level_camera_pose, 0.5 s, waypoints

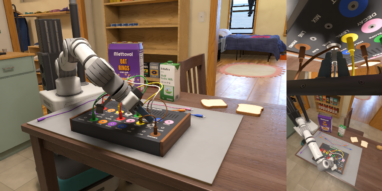R 8 301 706, 63 75 20, -30 0 95, 10. Base. Camera 392, -1 30 95, 100 3 0
R502575426563575520470500595010 B500500500

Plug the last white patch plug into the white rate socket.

R502580426563575520470500595000
